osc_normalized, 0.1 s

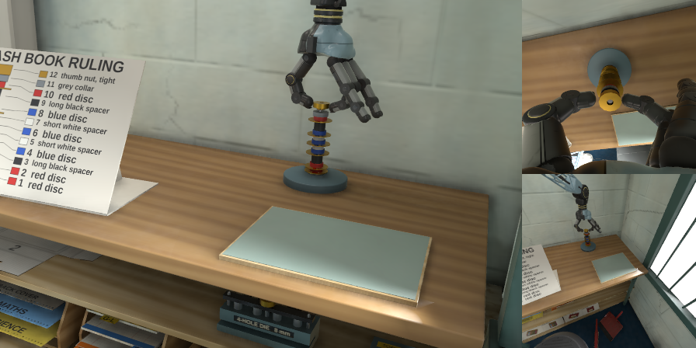R 853 -309 171, 0 0 -100, 8 -100 0, 41, tips 0 -33 158, 30 116 164, 0 31 160, -30 117 164. Base. Camera -73 -927 385, 73 61 -32, 65 -76 5

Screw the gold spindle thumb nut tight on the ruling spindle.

[-0.001, -0.004, -0.002, -0.001, 0.000, 0.283, 0.46, 0.000, 0.000, 0.000, 0.000, 0.000, 0.000, 0.000, 0.000, 0.000, 0.000, 0.011, -0.010, 0.000, 0.000, 0.000]
